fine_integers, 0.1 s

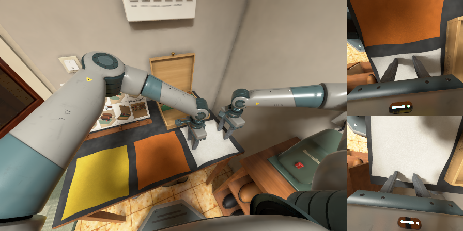R 472 -388 20, 0 0 -100, 99 13 -1, 53. L 446 -186 20, 0 0 -100, 99 13 0, 51. Head -11 46. Camera 134 -19 594, 68 -14 -72, -20 -98 0
47236,-38821,1952,-20748,-23552,65,5308,44630,-18616,1953,-20725,-23608,-27,5097,-2006,7995

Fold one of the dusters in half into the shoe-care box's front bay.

47192,-38841,1393,-20767,-23567,22,5308,44638,-18631,1328,-20746,-23623,-25,5097,-2018,7991
